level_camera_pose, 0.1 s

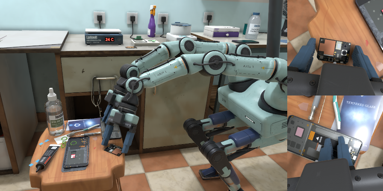R -136 472 811, -39 85 -35, -69 -2 73, 13. L -83 476 642, -27 82 -51, -88 0 47, 75. Camera 984, 1 40 92, 100 -4 0
R466618453461585465431498573013 L479619410473582449412500547075

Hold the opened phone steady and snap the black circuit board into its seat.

R466619453461586466431498572013 L479620410473582449412500547075
